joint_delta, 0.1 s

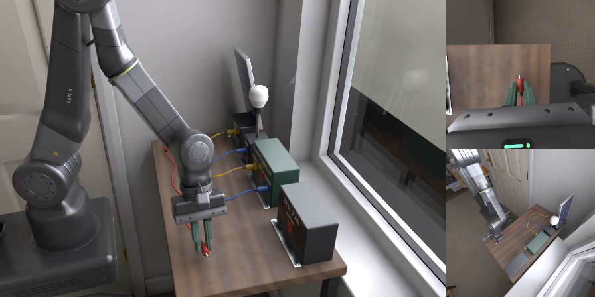R joints 15 28 120 -29 30 98, 367 -201 842, 1 -26 -97, -100 -2 0, 13. Torso joints 391. Camera 233 -812 1464, 24 82 -51, 96 -29 -1

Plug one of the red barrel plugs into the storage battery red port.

R497466471545531351487
